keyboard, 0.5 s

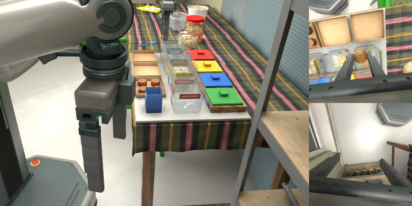R -67 362 401, 0 100 0, 17 0 99, 128. L 65 453 1339, -1 100 -1, -10 1 99, 43. Base. Camera 607, 2 52 85, 100 -4 0

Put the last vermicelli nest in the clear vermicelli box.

L> d8 f1 w12 x2
